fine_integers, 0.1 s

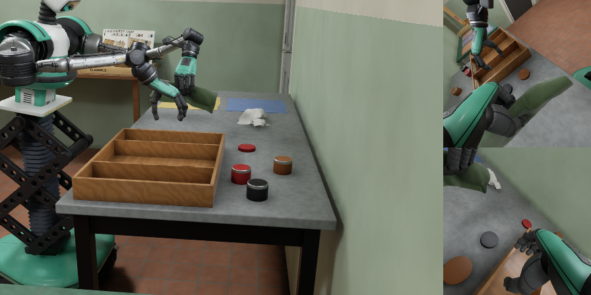R 563 -269 952, 0 5 -100, 96 27 1, 60, tips 15 9 124, 21 84 125, 4 84 125, -13 85 121, -28 87 110. L 560 -11 979, -7 13 -99, 10 99 12, 0, tips 17 -34 124, 22 -50 126, 4 -47 124, -13 -47 122, -28 -51 109. Base. Camera 837 -1688 1325, -6 95 -32, 100 8 3
56296,-26911,95213,-18808,-24745,-671,6024,1487,907,12402,2127,8441,12549,391,8422,12541,-1293,8472,12144,-2774,8651,10961,55984,-1124,97945,-1424,-30596,-1960,0,1735,-3439,12394,2199,-5044,12572,370,-4705,12386,-1272,-4740,12172,-2819,-5079,10936,0,0,0

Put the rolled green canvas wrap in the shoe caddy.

56297,-26953,95206,-18805,-24742,-681,6027,1494,916,12404,2124,8460,12549,395,8409,12540,-1290,8456,12140,-2752,8594,10944,56012,-1162,97981,-1425,-30595,-1971,0,1646,-5021,11855,2018,-3966,12161,419,-4592,12295,-1251,-4703,12128,-2754,-4979,10915,-33,-678,-1
